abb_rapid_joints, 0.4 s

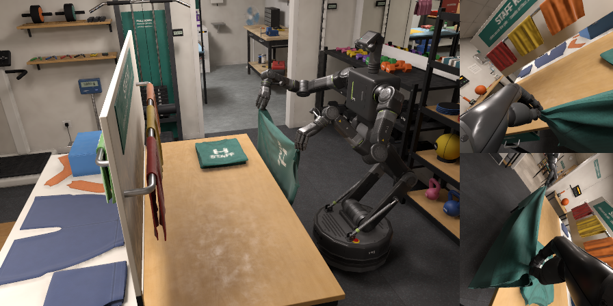R joints 57 45 -29 79 87 -84 -66, 561 -293 1033, 31 1 -95, 17 98 7, 0, tips 15 38 125, 21 51 126, 8 51 126, -12 47 122, -27 49 110. L joints 35 33 -13 114 16 -89 37, 548 306 1034, 31 1 -95, -91 -28 -30, 0, tips 13 -49 124, 22 -57 127, 3 -46 125, -12 -47 122, -28 -49 110. Torso joints 327. Base. Camera 1196 1878 1837, -17 -88 -44, -98 20 -3
T_ROB_R: MoveAbsJ [57.5,44.8,-29.0,79.0,87.2,-84.2,-66.4], vmax, fine, tool0;
T_ROB_R: g_MoveTo 0.0;
T_ROB_R: Set_thumb [15.4,38.3,124.9];
T_ROB_R: Set_index [21.3,50.9,125.8];
T_ROB_R: Set_middle [8.3,50.6,125.8];
T_ROB_R: Set_ring [-12.4,47.3,122.0];
T_ROB_R: Set_little [-27.1,49.0,109.6];
T_ROB_L: MoveAbsJ [34.7,33.4,-12.7,114.1,15.7,-88.5,36.7], vmax, fine, tool0;
T_ROB_L: g_MoveTo 0.0;
T_ROB_L: Set_thumb [13.5,-49.0,123.7];
T_ROB_L: Set_index [22.2,-56.9,127.2];
T_ROB_L: Set_middle [3.4,-46.3,125.0];
T_ROB_L: Set_ring [-12.4,-47.0,121.9];
T_ROB_L: Set_little [-27.9,-49.5,109.5];
Set_torso [327.1];
Set_base [0.0,0.0,0.0];

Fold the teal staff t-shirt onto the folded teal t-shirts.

T_ROB_R: Set_thumb [21.8,83.0,97.6];
T_ROB_R: Set_index [18.5,25.2,112.6];
T_ROB_R: Set_middle [4.6,37.4,118.5];
T_ROB_R: Set_ring [-12.4,47.7,122.0];
T_ROB_R: Set_little [-27.5,49.4,109.5];
T_ROB_L: Set_thumb [21.5,-90.2,97.3];
T_ROB_L: Set_index [18.9,-27.0,112.7];
T_ROB_L: Set_middle [5.1,-35.4,118.4];
T_ROB_L: Set_ring [-12.4,-46.9,121.9];
T_ROB_L: Set_little [-27.8,-49.4,109.5];
Set_base [0.0,-0.1,0.0];
